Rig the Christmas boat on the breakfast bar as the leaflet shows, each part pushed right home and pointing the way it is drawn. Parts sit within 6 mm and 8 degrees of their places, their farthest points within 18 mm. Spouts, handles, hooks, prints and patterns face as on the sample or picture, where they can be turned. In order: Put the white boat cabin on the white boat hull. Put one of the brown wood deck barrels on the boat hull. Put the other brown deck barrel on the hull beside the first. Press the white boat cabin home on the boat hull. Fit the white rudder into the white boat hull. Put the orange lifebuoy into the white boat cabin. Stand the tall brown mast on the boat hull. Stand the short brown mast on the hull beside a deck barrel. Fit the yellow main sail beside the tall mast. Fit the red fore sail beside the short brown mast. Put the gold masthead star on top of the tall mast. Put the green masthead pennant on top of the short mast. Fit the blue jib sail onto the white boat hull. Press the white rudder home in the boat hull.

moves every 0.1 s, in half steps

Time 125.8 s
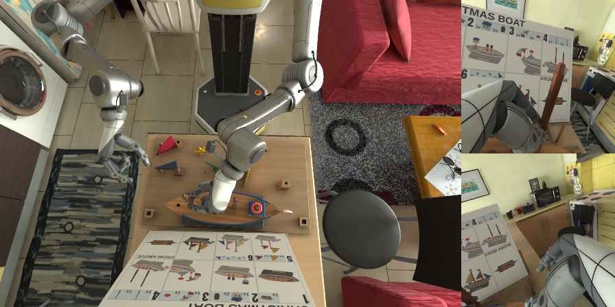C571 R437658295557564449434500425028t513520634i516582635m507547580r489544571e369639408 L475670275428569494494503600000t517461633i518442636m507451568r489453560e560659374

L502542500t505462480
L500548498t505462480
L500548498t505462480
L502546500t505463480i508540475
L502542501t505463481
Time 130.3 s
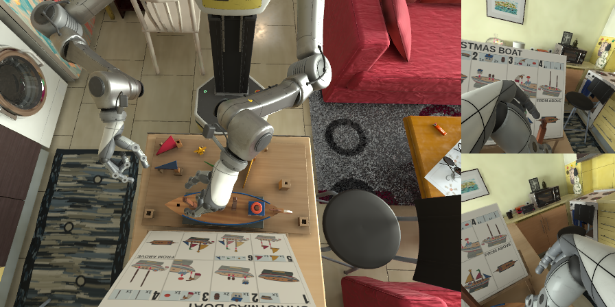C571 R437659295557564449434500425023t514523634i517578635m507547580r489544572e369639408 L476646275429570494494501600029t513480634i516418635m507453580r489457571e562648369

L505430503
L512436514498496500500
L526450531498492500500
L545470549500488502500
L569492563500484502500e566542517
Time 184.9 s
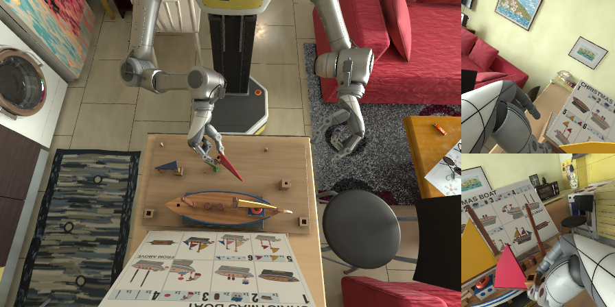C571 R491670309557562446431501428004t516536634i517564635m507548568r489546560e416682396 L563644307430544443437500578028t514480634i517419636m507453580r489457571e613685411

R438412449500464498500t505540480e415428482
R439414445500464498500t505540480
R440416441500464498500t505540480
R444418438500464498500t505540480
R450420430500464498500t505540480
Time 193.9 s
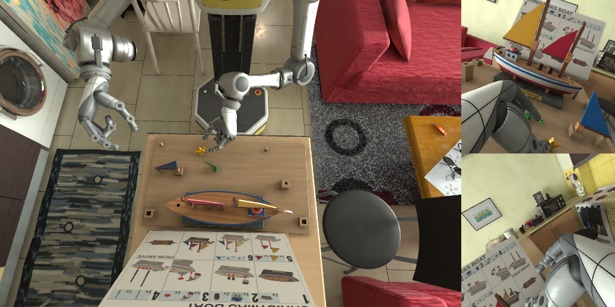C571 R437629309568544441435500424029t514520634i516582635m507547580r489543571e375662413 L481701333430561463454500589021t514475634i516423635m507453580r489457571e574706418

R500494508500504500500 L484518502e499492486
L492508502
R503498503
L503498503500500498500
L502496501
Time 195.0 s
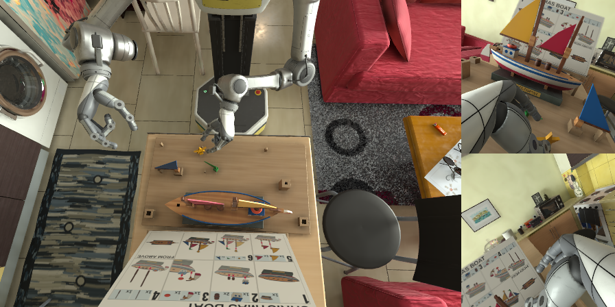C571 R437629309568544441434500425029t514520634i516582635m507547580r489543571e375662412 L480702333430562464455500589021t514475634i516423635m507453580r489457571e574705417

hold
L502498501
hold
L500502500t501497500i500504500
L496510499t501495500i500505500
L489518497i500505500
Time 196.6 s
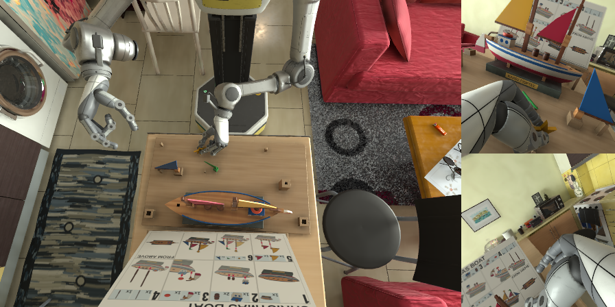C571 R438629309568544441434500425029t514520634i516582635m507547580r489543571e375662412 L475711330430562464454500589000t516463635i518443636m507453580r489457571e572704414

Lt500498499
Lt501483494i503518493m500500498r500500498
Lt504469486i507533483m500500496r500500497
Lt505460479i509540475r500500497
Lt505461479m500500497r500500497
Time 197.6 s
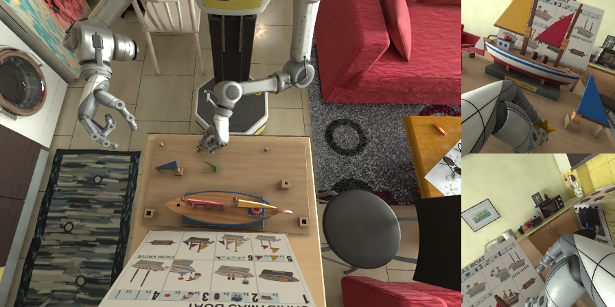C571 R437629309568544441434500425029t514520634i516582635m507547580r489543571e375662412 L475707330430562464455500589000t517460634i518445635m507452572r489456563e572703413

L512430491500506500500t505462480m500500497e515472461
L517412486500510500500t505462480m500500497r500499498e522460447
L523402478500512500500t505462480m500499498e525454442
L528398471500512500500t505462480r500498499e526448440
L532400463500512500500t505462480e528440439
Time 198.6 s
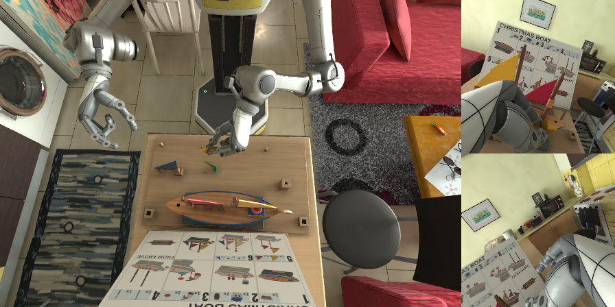C571 R438629309568544441434500425029t514520634i516582635m507547580r489543571e375662412 L488661312425562478472500596000t517460634i518445635m507452568r489453560e586675386

L537412440500512500500t504462480
L536416438500512500500t504462480
L537418433500510502500t504462480
L537420431500510502500t504462480
L536424429500510500500t504462480
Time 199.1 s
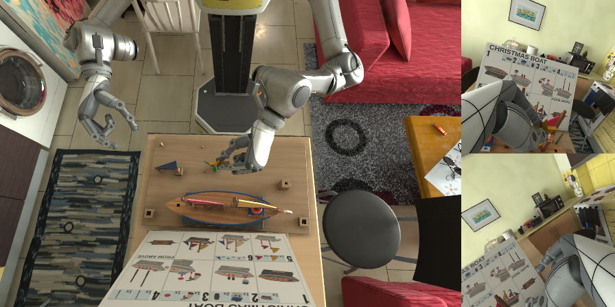C571 R438629309568544441434500425029t514520634i516582635m507547580r489543571e375662413 L498637293422562488484499599000t517460634i518445635m507452568r489453560e590655376

L537426425500510500500t504462480
L535434425500510500500t504462480
L534444428500508500500t504462480
L526462440500506500500t504462480
L520482456498504499500t504462480
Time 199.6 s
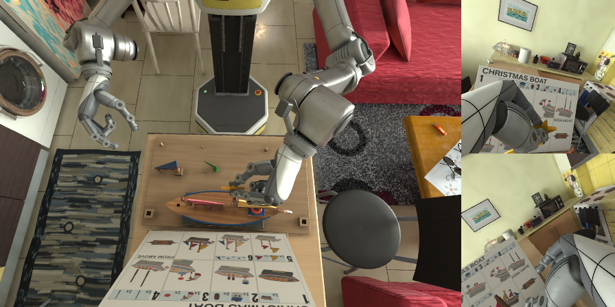C571 R438629309568544441434500425029t514520634i516582635m507547580r489543571e375662413 L505623274422562496493498600000t517460634i518445635m507452568r489453560e587635369

L514500472498502499500t504462480
L507508488t504462480
L504508499500500500500t504462480i509540475
Lt504462480
Lt504462480
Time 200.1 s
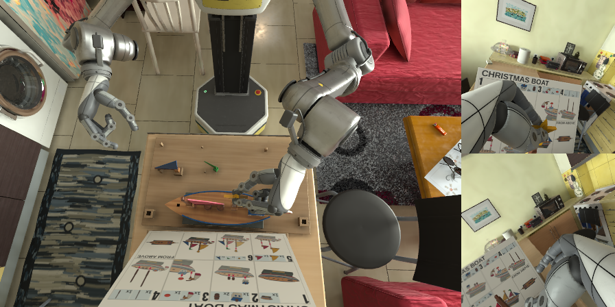C571 R438629309568544441434500425029t514520634i516582635m507547580r489543571e375662413 L506624271422562496494499600000t517459633i518444636m507452568r489453560e585634369

Lt504463481i509541474
Lt503463481
Lt503463481
Lt504463481
L501502504498498500500t503463481
L501504506496498501500t503463481
L501508506496498501500t503463481
L503508505496498501500t503463481
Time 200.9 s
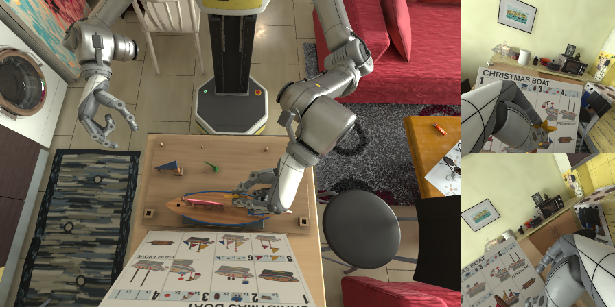C571 R438629309568544441434500425029t514520634i516582635m507547580r489543571e375662413 L506625272422562494493500600000t517460634i518444636m507452568r489453560e586636369

L503512505t503463481
L503514503t503463481
L501510504t503463481
L501510504t503463481
Lt503463481e500500500
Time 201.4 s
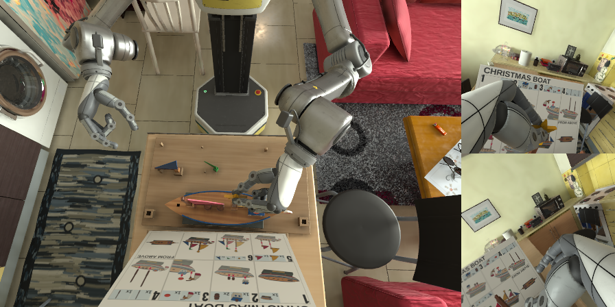C571 R438629310568544441434500425029t514520634i516582635m507547580r489543571e375662413 L506628272422562493492502600000t517459633i518444636m507452568r489453560e586638370

Lt503463481
Lt503463481
Lt503463481
L502504501t503463481
L502508501t503463481
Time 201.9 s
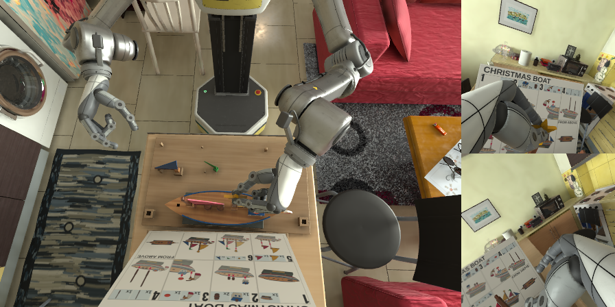C571 R438629310568544441434500425029t514520634i516582635m507547580r489543571e375662412 L506628272421561493492501600000t517459633i518444636m507452568r489453560e587638370

L502512500t503463481i509541473
L502518500t503463481
L502522500t503463481
L502522500t503463481
L502520500t503463481i509540474
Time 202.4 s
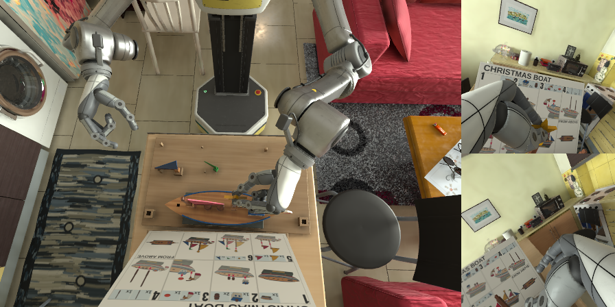C571 R438629310568544441434500425029t514520634i516582635m507547580r489543571e375662412 L506630272421561493492502600000t517460634i518445635m507452568r489453560e587639370

L502520500t503463481
Lt503463481
Lt505462480i509540475
Lt505462480
L502518500t505462480
L503514503t505462480
L503508505t505462480
L504502509t505463480
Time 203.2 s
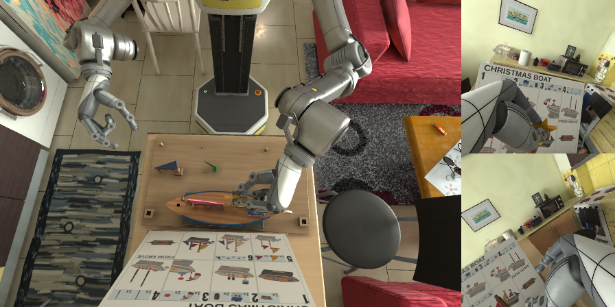C571 R438629309568544441434500425029t514520634i516582635m507547580r489543571e375662412 L507630272421561493492502600000t517459633i518444636m507452568r489453560e587639370

L504498509t505463480
Lt505463480
L502498508t505463480
Lt505463480
Lt505463480
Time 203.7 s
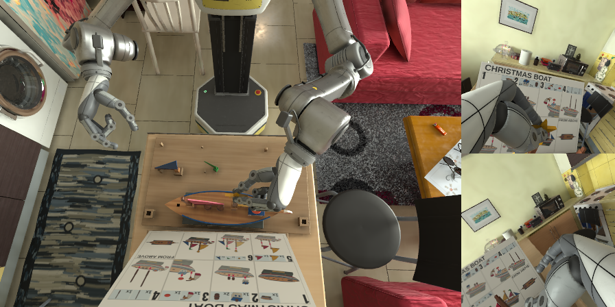C571 R438629309568544441434500425029t514520634i516582635m507547580r489543571e375662412 L507630273422562493492501600000t517459633i518444636m507452568r489453560e588640370

Lt505463480
Lt504464481i508539476
Lt502482493i504520491
Lt500501500i499500500
Li500499500
hold
Lt500500499i500500499
L502500501t500501500i500499500
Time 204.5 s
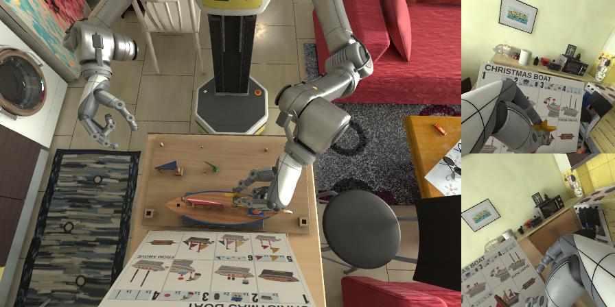C571 R438629309568544441434500425029t514520634i516582635m507547580r489543571e375662412 L507630273422562493492501600000t517462634i518442636m507451568r489453560e588640370

Lt499504500i499495500m500500501r500501501
L503498503t499509500i499488499m500502504r500502505
Lt498511500i499487499m500501504r500503507
Lt498510501i499488500m500501507r500502507
Lt498510500i499490500r500501506
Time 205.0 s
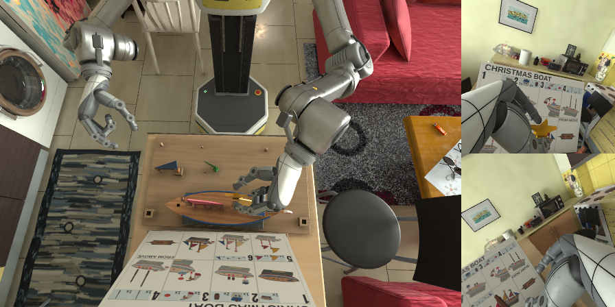C571 R438629309568544441434500425029t514520634i516582635m507547580r489543571e375662412 L507630273422562493492501600017t515473634i517428635m507453573r489456567e588640371

Lt499508500i500491500m499499504
Lt499505500m499500502
Lt500501500m500500502
Lt500499500m500500502
Lm500500502
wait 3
L503496503
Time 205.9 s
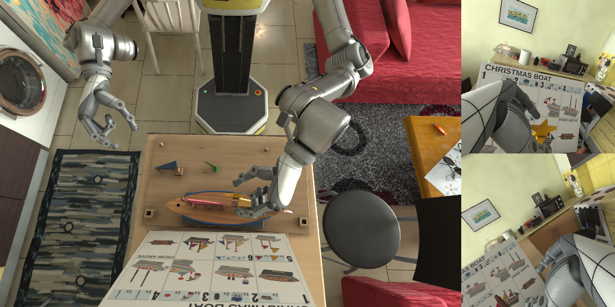C571 R438629309568544441434500425029t514520634i516582635m507547580r489543571e375662412 L507630273422562493492501600027t514480634i517419635m507453580r489457571e588640371

L509488504
L517476504
L525464508499500496500
L530456515500504492500
L529458534501508485500
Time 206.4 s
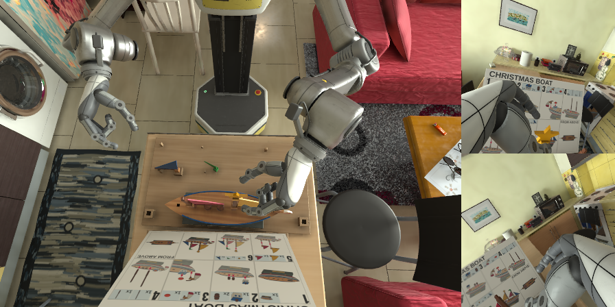C571 R438629309568544441434500425029t514520634i516582635m507547580r489543571e375662412 L511624274423564494493502600027t514480634i517419635m507453580r489457571e591635370

L525470553502512475500
L510498567501514469500
L491528574500516467500e522488507
L476560570500518467500
L467574560500518465500
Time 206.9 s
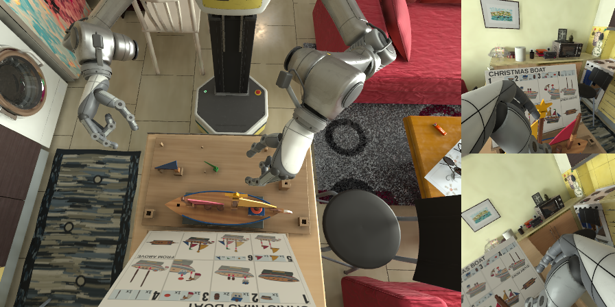C571 R438629310568544441434500425029t514520634i516582635m507547580r489543571e375662412 L513627291442582502506502600027t514480634i517419635m507453580r489457571e598631372

L459584551500518465500
L456586546498518466500
L457590543496518466500
L459590541496516466500
L458592537494516468500
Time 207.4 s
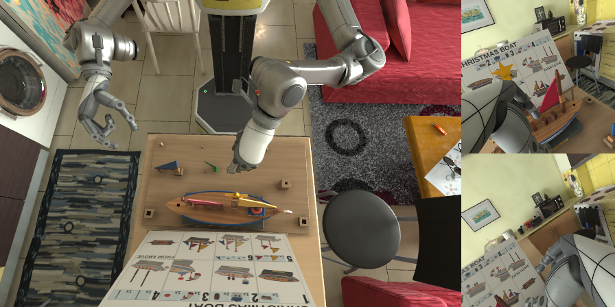C571 R438629309568544441434500425029t514520634i516582635m507547580r489543571e375662412 L502652303472596506521501598027t514480634i517419635m507453580r489457571e593636371

L457592533492516469500
L458594531492516469500e459520494
L460594528490516469500
L459596526488516468500
L463598526488516468500
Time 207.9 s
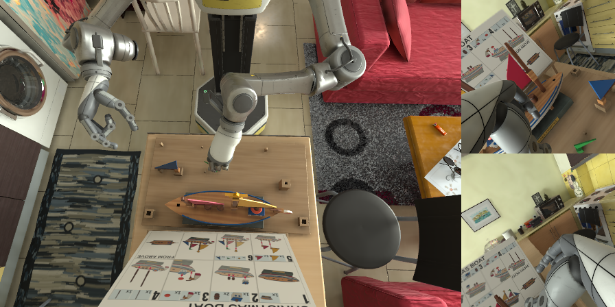C571 R438629309568544441434500425029t514520634i516582635m507547580r489543571e375662413 L492678310501600500536500593027t514480634i517419635m507453580r489457571e582643370

L466596523488516470500
L472592519488516474500
L481582513488512478500e462526503
L490566509491510482500
L495544505493508487500
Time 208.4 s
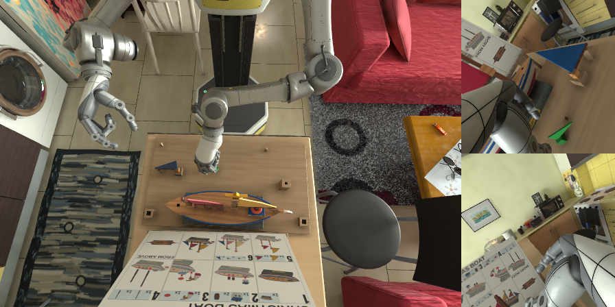C571 R437629309568544441434500425029t514520634i516582635m507547580r489543571e375662412 L486699313523597489546499589027t514480634i517419635m507453580r489457571e571650370

L499528504494504493500
L501512504497502497500
hold
L502498501
hold
Li500499500
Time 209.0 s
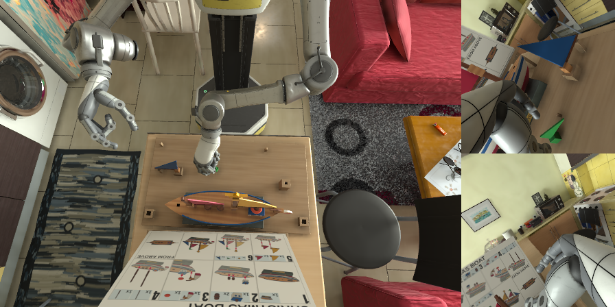C571 R438629309568544441434500425029t514520634i516582635m507547580r489543571e375662412 L486705313527595486549499587027t514480634i517419635m507453580r489457571e569652371

L504502501t501497500i500503500
L506510501t501496500i500504500
L508520500t501496500
L508530500t501496500i500504500
L508532500
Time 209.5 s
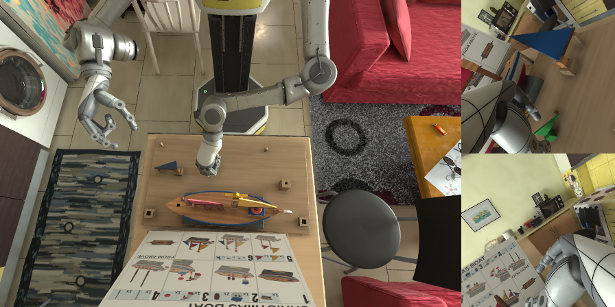C571 R438629309568544441434500425029t514520634i516582635m507547580r489543571e375662412 L487709313527595486549499587021t514475634i517423635m507453580r489457571e570654372

L508530500t500497500i499504500
L506522501t500497500i499504500
L505514503t501497500i500504500
L505508503t500497500i500505500
L502502501t500497500i500504500
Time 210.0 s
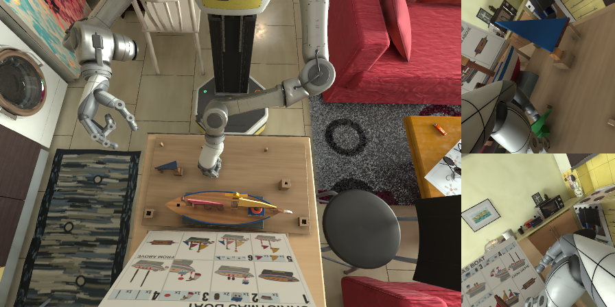C571 R438629309568544441434500425029t514520634i516582635m507547580r489543571e375662412 L488715312527595486549499587013t515470634i516429635m507453580r489457571e570658373

Lt500497500i500504500
Lt500497500i500505500
Lt500497500i500505500
Lt501496500i501505500
Li501505500
